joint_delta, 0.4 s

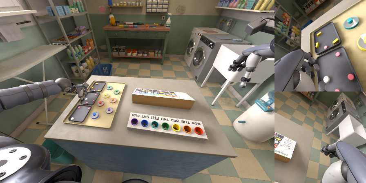R joints 93 45 -57 100 -112 101 -134, 568 -221 339, 0 0 -100, 100 0 0, 96, tips 15 -12 123, 21 106 124, 4 106 125, -13 107 122, -28 104 102. L joints 60 90 -78 98 58 -43 50, 483 560 33, 0 -1 -100, -91 -43 1, 14, tips 17 -27 107, 18 -67 108, 7 -44 74, -10 -40 66, -21 -39 60. Torso joints 655. Base. Head 20 42. Camera 129 29 553, 70 25 -67, 34 -94 0

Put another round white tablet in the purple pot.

R500499500500500500500500 L494499496501483509519501t500499500i500500500m500500500r500500500l500500499 B500500500
